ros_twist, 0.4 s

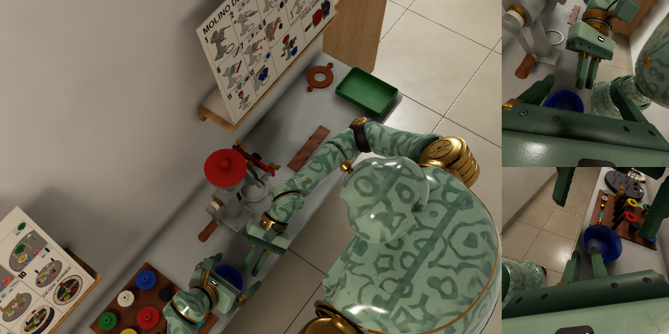R 366 142 868, -2 81 -59, 84 34 43, 20. L 371 181 931, 0 -78 -62, -100 0 1, 110. Base. Camera -7 464 2315, 33 -34 -88, -79 -61 -7

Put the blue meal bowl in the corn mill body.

right_twist: {linear: {x: -0.011, y: 0.067, z: -0.048}, angular: {x: 0.00, y: 0.00, z: 0.00}}
right_gripper: {position: 0.020}
left_twist: {linear: {x: 0.000, y: 0.000, z: 0.000}, angular: {x: 0.00, y: 0.00, z: 0.00}}
left_gripper: {position: 0.110}
cmd_vel: {linear: {x: 0.000, y: 0.000}, angular: {z: 0.000}}
